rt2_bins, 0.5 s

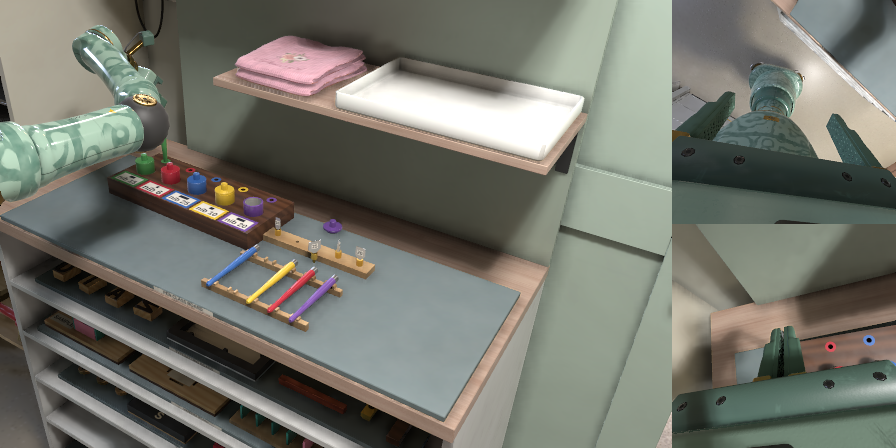R 713 -266 1059, 63 -30 -72, -42 -91 1, 3. L 349 -1 1213, 0 0 -100, 0 -100 0, 110. Base. Camera -634 -789 1609, 85 7 -52, 11 -99 5

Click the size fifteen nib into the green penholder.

0 128 128 132 128 128 128 254 128 128 128 128 128 128 0 128 128 128
